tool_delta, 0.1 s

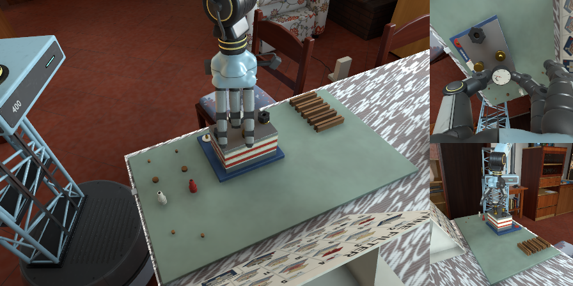R 9 502 566, 0 100 -6, -6 -6 -100, 34, tips 0 -30 175, 30 94 177, 0 27 177, -30 96 176. Base. Camera 709, -7 73 68, 100 9 0

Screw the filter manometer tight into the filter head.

R521499507500501500485t500527489i500501500m500459481r500501500 B500500500
